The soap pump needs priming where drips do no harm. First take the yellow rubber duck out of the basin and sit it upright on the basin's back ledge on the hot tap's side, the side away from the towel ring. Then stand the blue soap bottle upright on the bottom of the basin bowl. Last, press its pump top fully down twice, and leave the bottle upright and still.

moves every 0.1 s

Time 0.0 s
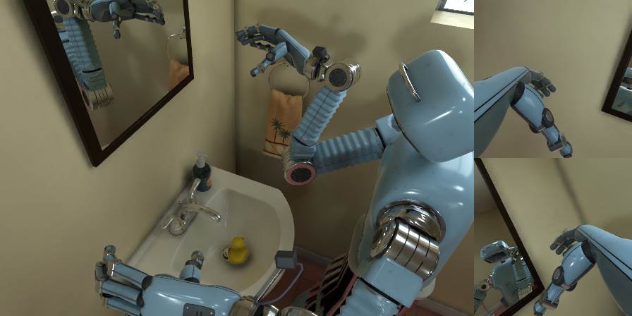C544 R507599444407535486476472593108t516523626i525655627m507655627r489656622l472656603e544668412 L467617311471550582594529515108t516477626i525345627m507345627r489344622l472344603e532679275

Lt500499500i500501500m500501500r500501500l500501501
L502506504499501499500t500492502i500512500m500512500r500512500l500507503
L504516511498501497500t500490502l500509503
L505527518497502496500t500491501i500499500m500499500r500505500l500504501
R501500501 L505535523497503495500t500493502i500504501m500502501r500502500l500502499
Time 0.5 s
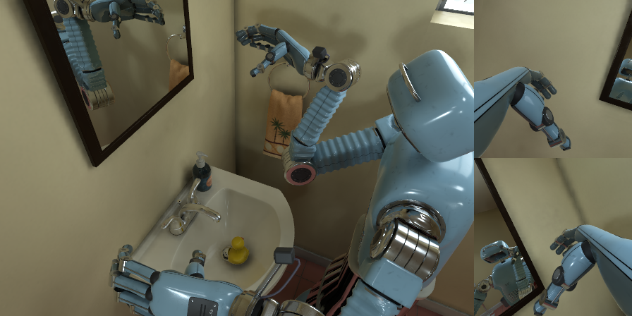C544 R507599444407535486475472593108t516523626i525655627m507655627r489656622l472656603e544668412 L469626316476554580596525512099t516467628i525351628m506352628r489354623l472352606e534683277

L505540526496504494500t500500501i500503500m500503500
L505542527496504493500t500499498i500504500m500504500
L505543527496504492500t500498499m500499500
L505543527495504492500t500490499i500505501m500502500
L505543527495504493500t500499501i500502500m500501500e512517511
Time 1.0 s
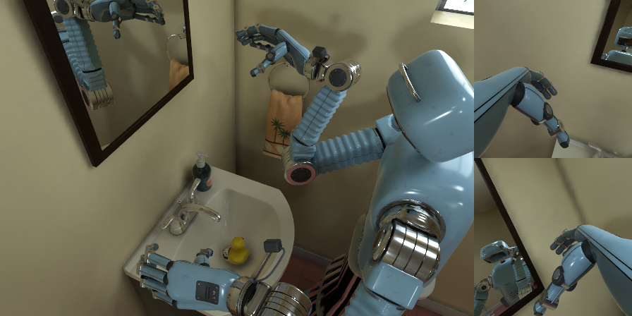C544 R507599444407535486476472593108t516523626i525655627m507655627r489656622l472656603e544668412 L472650331489563577599513504087t516462628i525359628m506356628r489356622l472354606e542694281

L505542528495504493500t500497502i500504501m500503500e512516512
L505542528495504492500t500506499i500498499m500500499e511513510
L506542528495505492500t500501499i500501500m500501500
L507542529495505492500t500502497i500497499m500499500
L508540530495504492500t500500498
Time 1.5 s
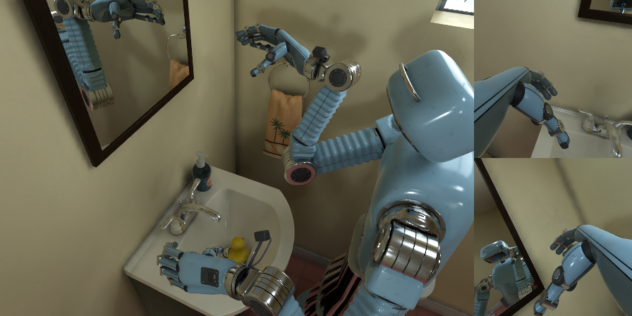C544 R507599444407535486476472593108t516523626i525655627m507655627r489656622l472656603e544668412 L475674347505570571600498495090t516465627i525358628m506357627r489356622l472354606e549702287

L510539530495504492500
L511539530495504492500
L512540530495504493500
L513539530495504493500
L514539530496503493500t500501500
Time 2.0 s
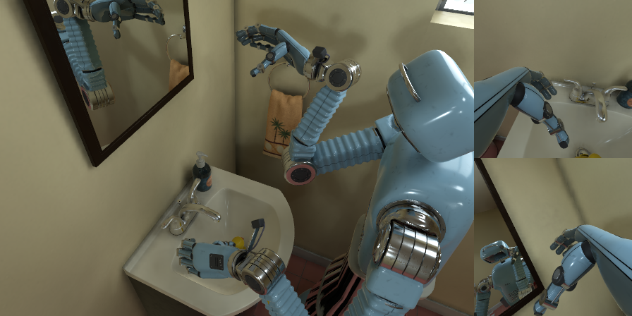C544 R507599444407535486476472593108t516523626i525655627m507655627r489656622l472656603e544668412 L482696363521574564598483488091t516464627i525357627m506357628r489356622l472354606e553707293

L515539530496503494500
L515539529497503495500
L515540527497502496500
L515540525498502497500
L514539523498502498500
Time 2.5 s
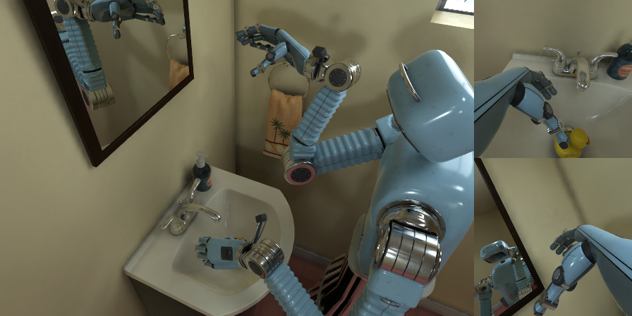C544 R507599444407535486476472593108t516523626i525655627m507655627r489656622l472656603e544668412 L490716377529575559596474485092t516465627i525357627m506357628r489356622l472354606e561712301

L511533519499501498500
L507524513
L504514506
L502505502
hold
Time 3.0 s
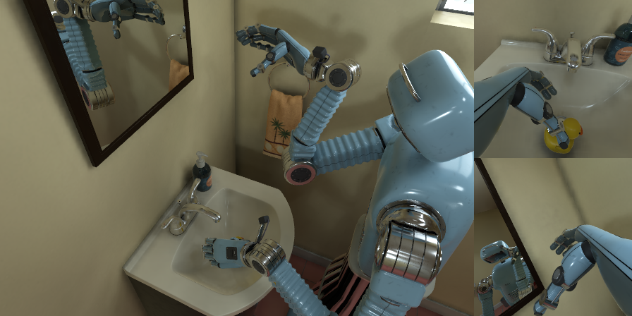C544 R507599444407535486476472593108t516523626i525655627m507655627r489656622l472656603e544668412 L493728383531575558595473485092t516465627i525357627m506357628r489356622l472354606e567715304

L500499500
Lt500499500i500501500m500501500r500501500l500501500
L502505503t500488501i500512500m500512500r500512500l500512500
L506514508l500512500
L509521512t500488501i500512500m500512500r500512500l500511500
L509525514t500488500i500512500m500512500r500512500l500512500
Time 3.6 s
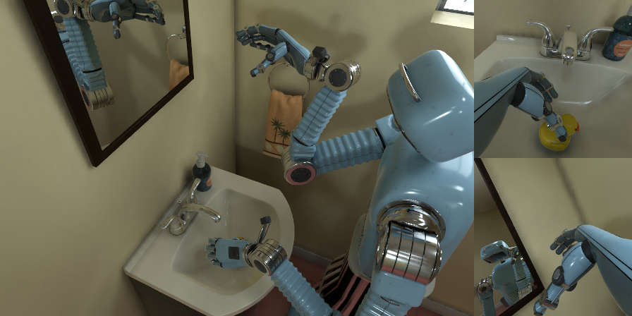C544 R507599444407535486476472593108t516523626i525655627m507655627r489656622l472656603e544669412 L496733386531575558595473484068t516454628i525369627m506369627r489368622l472367606e570715306

L510525514t500488500i500512500m500512500r500512500l500512500
L509522513t500489499i500512500m500512500r500512500l500512500
L506515509t500490499i500505500m500505500r500505500l500505500
L503506503t500496500i500505500m500505500r500505500l500504500
L501501500t499500500i500501500m500501500r499500500l500505500
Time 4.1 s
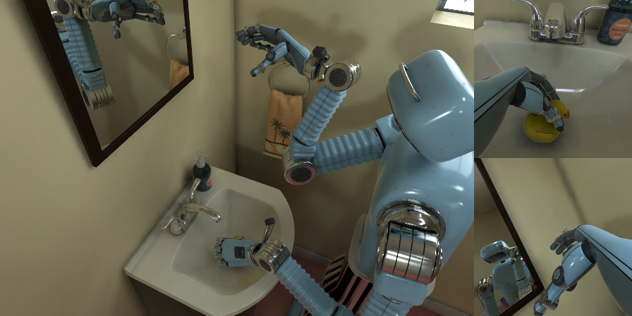C544 R507599444407535486476472593108t516523626i525655627m507655627r489656622l472656603e544668412 L499742392531575558595473485039t516439627i525384627m506383628r489382622l472381606e576717310

Lt500494499i500505499m500503499r500501500
Lt500487499i499508499m500504499r500502500
Lt501483498i499510499m500505499r500503500
Lt500487499i499508499
Li499509499m500506499
Lt500489499i499508499
Lt500490498m500505499
hold
Lt500490499i500507499
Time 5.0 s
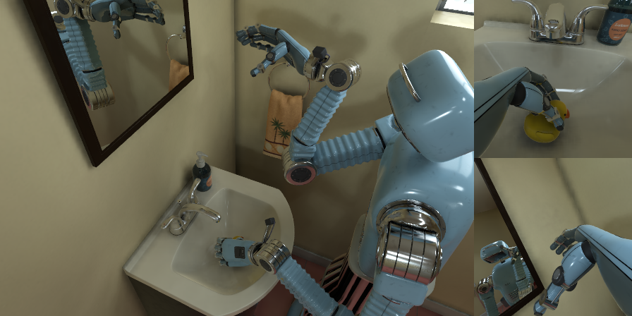C544 R507599444407535486476472593108t516523626i525655627m507655627r489656622l472656603e544669412 L499742392531575558595473485036t517438627i525385627m506384627r489382622l473385606e576717310

Lt500491499r500502500
Lt500492499i500506499
Lt500493500i499505500m500504500
hold
Lt500494500
L500494498500499500500t500492499m500504499
L499483496500498501500t500490499i499507499m500505499
L494471492500495502500m500504499r500502500
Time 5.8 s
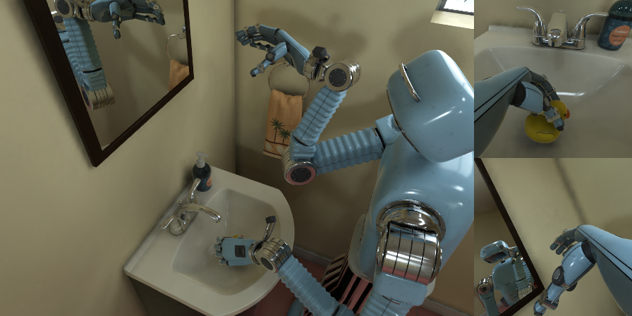C544 R507599444407535486475472593108t516523626i525655627m507655627r489656622l472656603e544669412 L498738391529576559596474487036t516438627i525385628m506384628r489383623l472386606e576717310

L487464485500492503500t500492499i500506499e492499499
L480464480501489505500t500491499e487498496
L473467478501487506500t500490499i500507499m500505499e485498497
L468471480501486506500e483499504
L464474483501486506500
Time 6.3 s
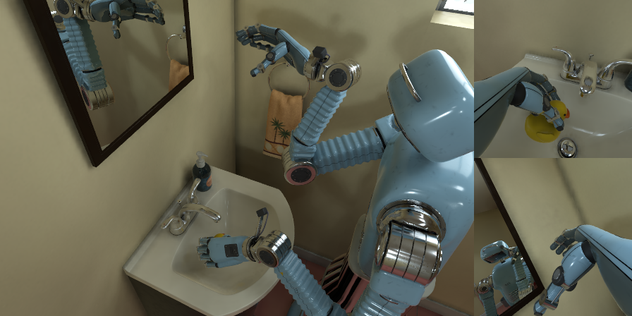C544 R507599444407535486476472593108t516523626i525655627m507655627r489656622l472656603e544668412 L486721381509577564598482507036t516438627i525386627m506384628r489383623l472386606e569716310

L462476485501487506500t500491499i499506499
L460478487501487506500
L458481489501487506500
L457482491501487506500
L456484493501488505500
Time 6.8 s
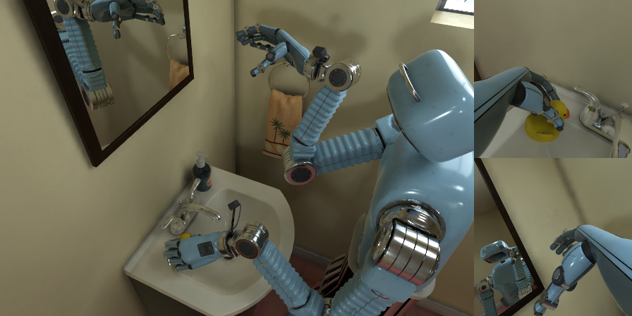C544 R507599444407535486476472593108t516523626i525655627m507655627r489656622l472656603e544669412 L460709374484575564594493532036t516438627i525386627m506384628r489383623l472386606e557715319

L455487495501489505500e472492516
L456493497500489505500e473491512
L458499498500489505500e476491510
L468505500500492504500e483493504
L481511501500496503500e492496500
